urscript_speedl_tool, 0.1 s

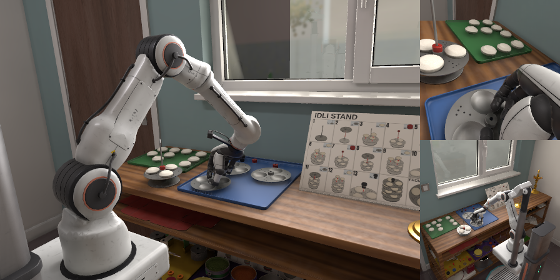R -28 477 1165, -38 92 -6, -17 0 99, 18, tips 24 39 154, 24 94 156, 9 62 105, -14 57 94, -30 55 85. Base. Camera 1312, -1 25 97, 100 6 0

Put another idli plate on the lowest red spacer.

speedl(in_tool([0.000, 0.000, 0.000, 0.00, 0.00, 0.00]), a=5)
rq_move(236)
set_thumb([0.000, 0.000, 0.000])
set_index([0.000, 0.000, 0.000])
set_middle([0.000, 0.000, 0.000])
set_ring([0.000, 0.000, 0.000])
set_little([0.000, 0.000, 0.000])
set_base([0.000, 0.000, 0.00])
